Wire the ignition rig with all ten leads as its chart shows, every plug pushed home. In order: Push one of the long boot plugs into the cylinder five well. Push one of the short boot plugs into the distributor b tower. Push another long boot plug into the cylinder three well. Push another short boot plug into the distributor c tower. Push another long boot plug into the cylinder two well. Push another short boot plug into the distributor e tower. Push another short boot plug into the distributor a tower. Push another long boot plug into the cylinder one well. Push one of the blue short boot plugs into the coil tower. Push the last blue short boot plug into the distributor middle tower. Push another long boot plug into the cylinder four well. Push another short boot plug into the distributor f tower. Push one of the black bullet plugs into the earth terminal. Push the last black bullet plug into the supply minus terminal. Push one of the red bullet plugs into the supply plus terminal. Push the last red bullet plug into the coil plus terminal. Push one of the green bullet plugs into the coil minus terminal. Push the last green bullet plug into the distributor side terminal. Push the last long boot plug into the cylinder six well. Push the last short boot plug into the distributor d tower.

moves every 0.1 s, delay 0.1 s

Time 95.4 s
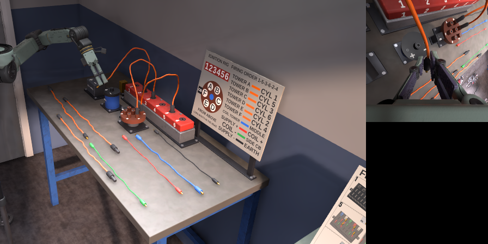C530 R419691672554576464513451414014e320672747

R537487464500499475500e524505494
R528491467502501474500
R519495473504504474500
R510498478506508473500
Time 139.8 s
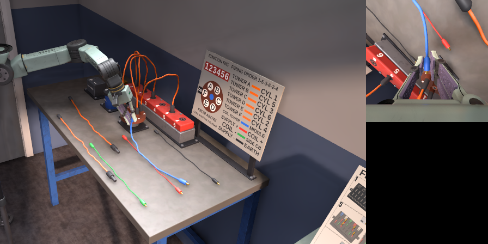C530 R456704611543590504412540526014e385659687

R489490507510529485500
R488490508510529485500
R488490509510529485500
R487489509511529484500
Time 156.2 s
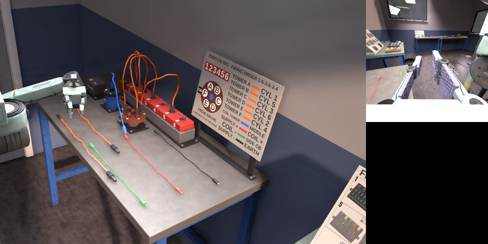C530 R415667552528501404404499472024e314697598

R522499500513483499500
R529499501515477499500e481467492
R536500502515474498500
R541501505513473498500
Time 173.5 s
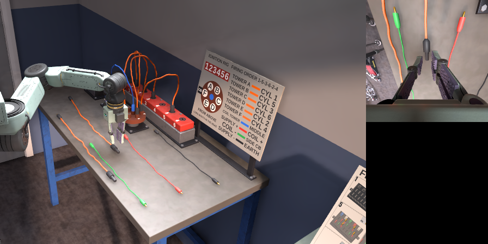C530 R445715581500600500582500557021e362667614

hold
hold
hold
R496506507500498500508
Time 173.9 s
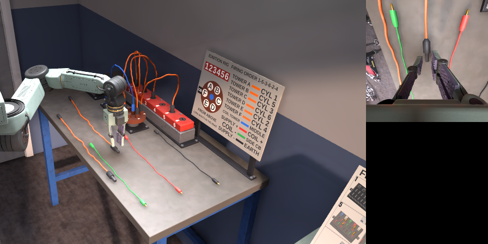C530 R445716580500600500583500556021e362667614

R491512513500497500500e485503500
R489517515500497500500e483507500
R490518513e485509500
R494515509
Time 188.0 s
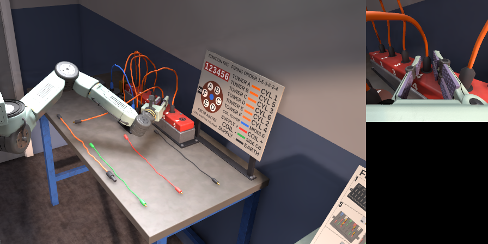C530 R488700646532499595595500468027e390660609

hold
hold
hold
hold
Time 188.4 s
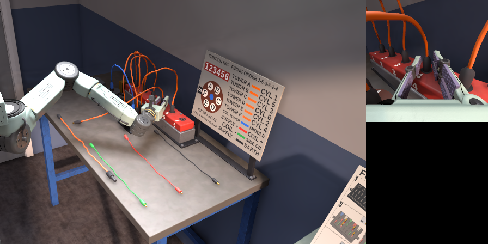C530 R488700646532499595595500468027e390660609

hold
hold
hold
hold
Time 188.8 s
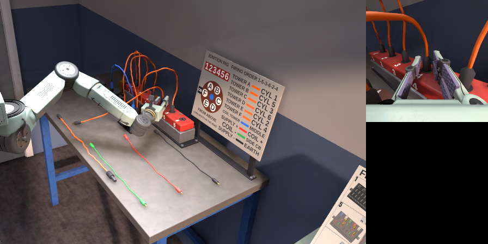C530 R488700646532499595595500468027e390660609

hold
hold
hold
hold
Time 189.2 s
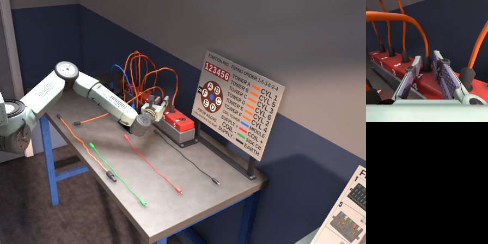C530 R488700646532499595595500468027e390660609

hold
hold
hold
hold
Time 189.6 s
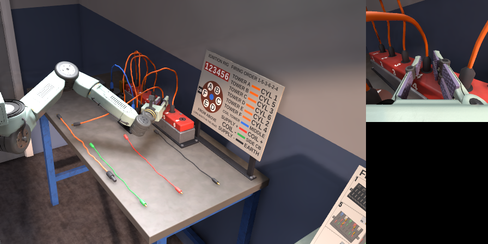C530 R488700646532499595595500468027e390660609

hold
hold
hold
hold
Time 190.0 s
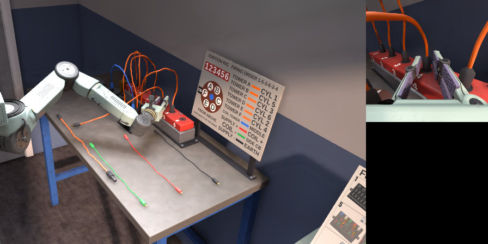C530 R488700646532499595595500468027e390660609

hold
hold
hold
hold
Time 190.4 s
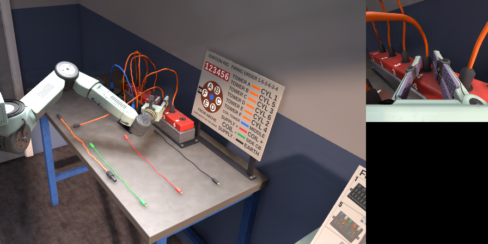C530 R488700646532499595595500468027e390660609

hold
hold
hold
hold
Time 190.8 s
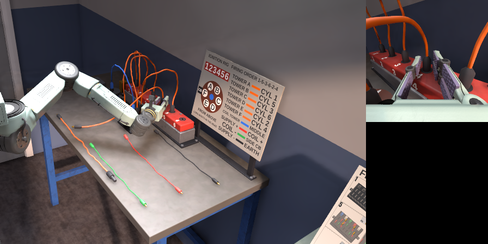C530 R488700646532499595595500468027e390660609

hold
hold
hold
R499499500
R498497497
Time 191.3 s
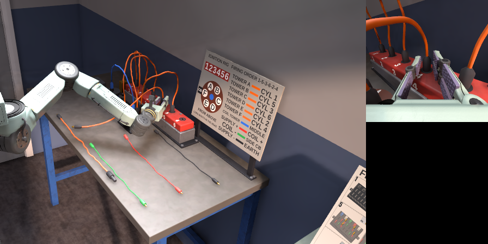C530 R488700646532499595595500468027e390660609

R497495492
R494495482
R490497471
R485499456e503494498
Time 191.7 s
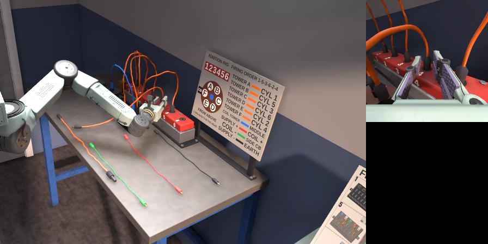C530 R485698639532499595595500468027e390658608

R481500445499501500500e507494496
R484500447499507501500
R489499458499514502500
R495500474499521504500e466489507
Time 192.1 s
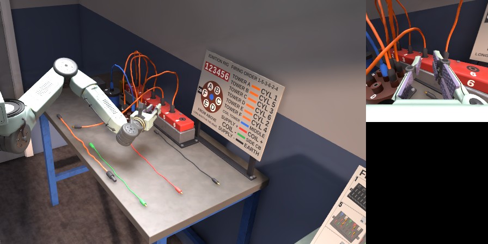C530 R480698618542501591591501458027e388654608

R499501483499527505500e445501513
R500501489499529505500e435505512
R501501489500529505500e434506508
R502501488503529505500e442504502
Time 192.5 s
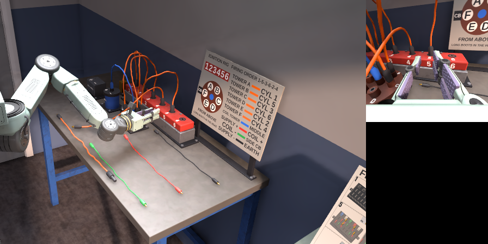C530 R480698612573506568568506427027e365655612

R503502488505528505500e449498498
R503503489508527506500
R503503490510526508500
R503503490513526509500
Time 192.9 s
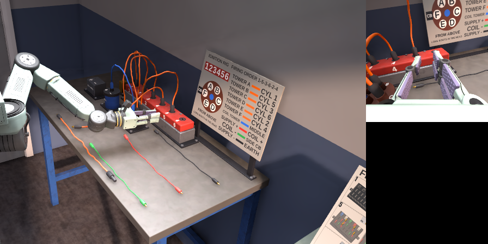C530 R481699608592508538536519409027e348653609

R502503491516526510500
R502503491517524510500
R502503492520523511500
R502502492521522512500
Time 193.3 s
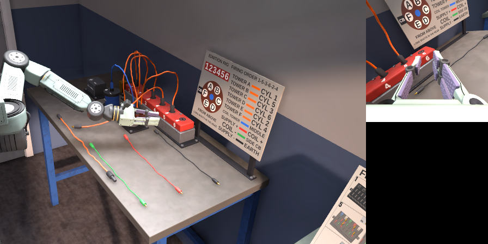C530 R482700604598517508499544410027e340651607

R502502493522521513500
R502501493523520514500
R501501493524519514500
R501501492525519515500
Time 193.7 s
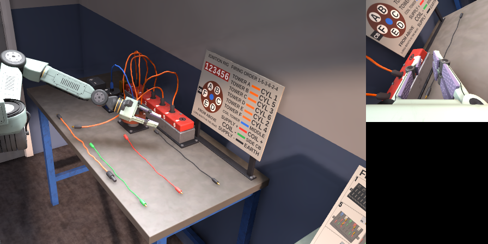C530 R483700601592538489465567435027e340650607

R500501491526518516500
R500500490526517517500e519480496
R498499490527516518500e520486498
R496500491525513517500e520491499
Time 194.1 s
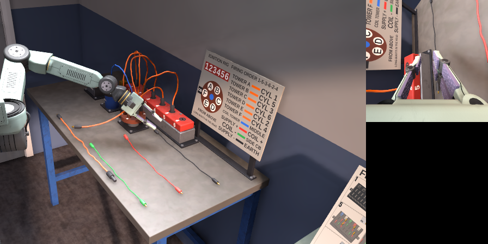C530 R483700596576564486435572474027e348643606

R494500491525511517500e521490498
R489500490525509519500e521489497
R483500490524506519500e520487495
R473499491522499519500e516483492
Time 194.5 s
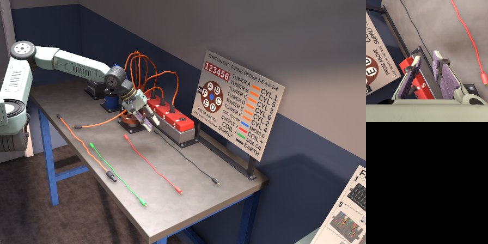C530 R478700593555583503417555507027e356639605

R464498492518491518500e511483491
R457497495509482515500e502494497
R453498499502474511500e494509505
R453499504496470507500e489523511
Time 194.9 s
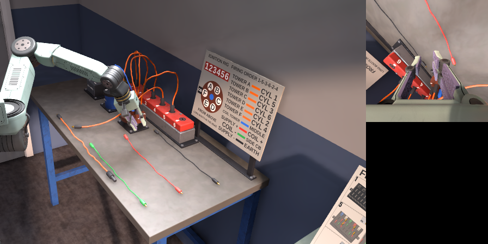C530 R462699591533591527407535494027e356636604

R454499506492468505500e486533515
R458499507490468503500e486535514
R458500508489467502500e480525508
R460501510488467502500
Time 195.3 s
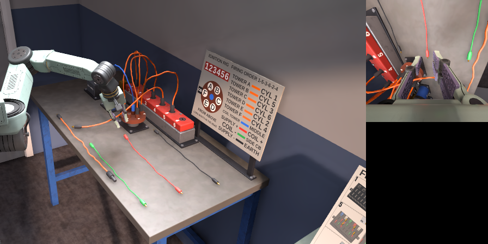C530 R444698594517595527418529450027e349649608

R462501511488467502500
R463501512488467501500
R465502513488467501500
R466502515488467501500
